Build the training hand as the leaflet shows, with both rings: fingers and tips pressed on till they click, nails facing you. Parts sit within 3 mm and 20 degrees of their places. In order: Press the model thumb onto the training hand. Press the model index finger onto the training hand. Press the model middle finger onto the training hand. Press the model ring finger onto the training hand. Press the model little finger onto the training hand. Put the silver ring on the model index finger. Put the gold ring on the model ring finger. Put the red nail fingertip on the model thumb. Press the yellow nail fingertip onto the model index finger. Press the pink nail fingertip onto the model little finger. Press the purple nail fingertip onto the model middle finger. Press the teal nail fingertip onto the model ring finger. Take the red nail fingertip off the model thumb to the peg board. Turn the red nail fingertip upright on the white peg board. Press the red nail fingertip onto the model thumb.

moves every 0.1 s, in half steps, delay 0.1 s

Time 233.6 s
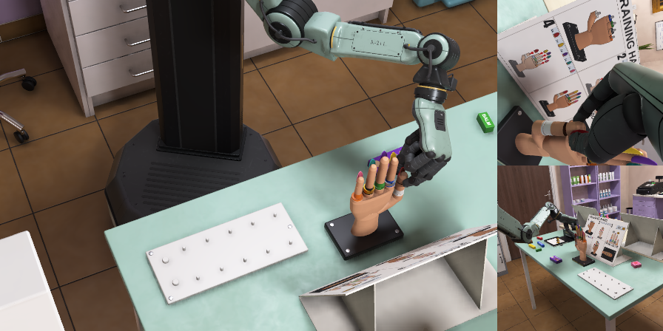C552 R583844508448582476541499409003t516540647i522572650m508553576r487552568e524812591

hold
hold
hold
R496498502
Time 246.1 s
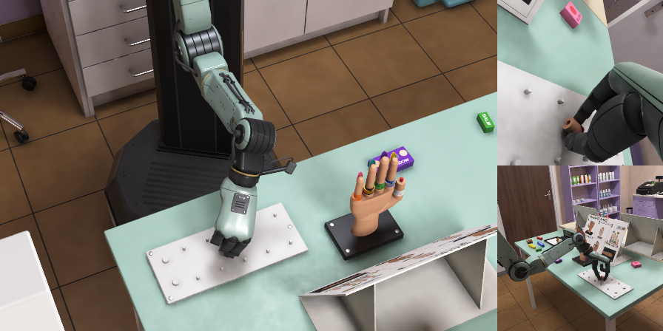C552 R491882487472596502494501400006t520538649i522572650m508554576r487551568e472839595

hold
R498502500
hold
Rt500505499i500496499
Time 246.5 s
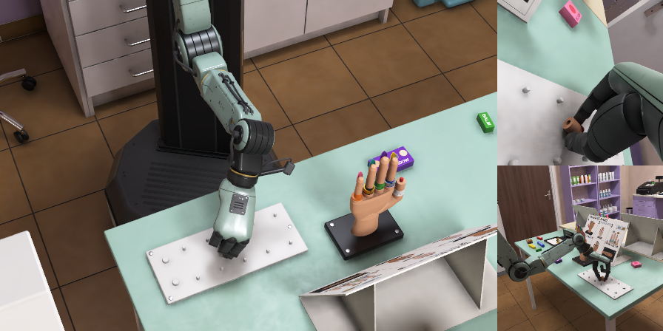C552 R490882487472596502494500400006t520538649i522572650m508553578r487550570e472839595

Rt500502500i500499500
Rt500499500i500501500
hold
Rt500499500i500501500
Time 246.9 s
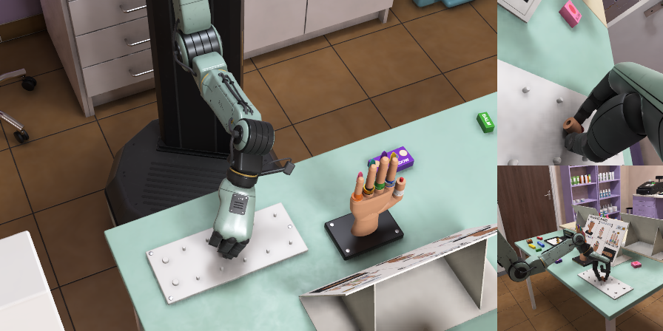C552 R490882487472596502494500400007t520536649i521573650m508553578r487550570e472839595

Rt500499500i500501500
Rt500497500i499504500
Rt500494500i499508500m500500502r500499503
Rt500496500i499509500m500498505r500499506
